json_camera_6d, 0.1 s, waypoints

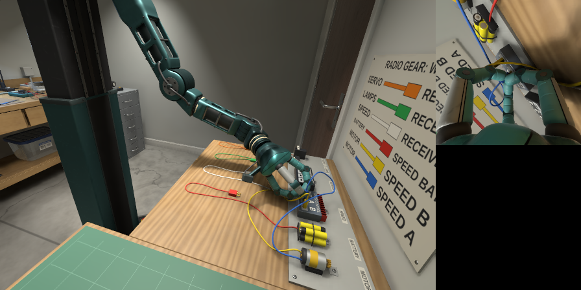R 215 128 494, 61 76 -22, 25 8 97, 2, tips 0 -13 138, 2 1 132, -11 7 138. Base. Camera 353, 5 -91 -42
{"arm": {"position": [0.215, 0.128, 0.494], "rotation": [-0.756, 0.640, 0.137, 0.246, 0.084, 0.966], "gripper": 0.002, "thumb": [0.000, -0.013, 0.138], "index": [0.002, 0.001, 0.132], "middle": [-0.011, 0.007, 0.138]}, "base": [0.000, 0.000, 0.000]}

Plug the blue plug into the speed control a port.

{"arm": {"position": [0.213, 0.131, 0.495], "rotation": [-0.755, 0.641, 0.138, 0.248, 0.084, 0.965], "gripper": 0.000, "thumb": [0.000, -0.001, 0.129], "index": [-0.003, -0.001, 0.128], "middle": [0.004, -0.003, 0.126]}, "base": [0.000, 0.000, -0.001]}
